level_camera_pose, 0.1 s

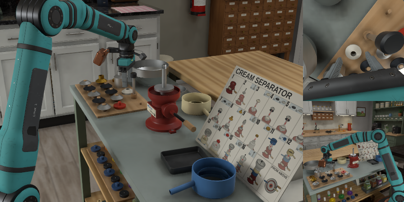R -113 582 1652, 0 100 0, -24 0 -97, 70. Base. Camera 646, 0 38 93, 100 0 0
R472645663500600500476500403070 B500500500

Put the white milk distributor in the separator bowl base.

R472650663
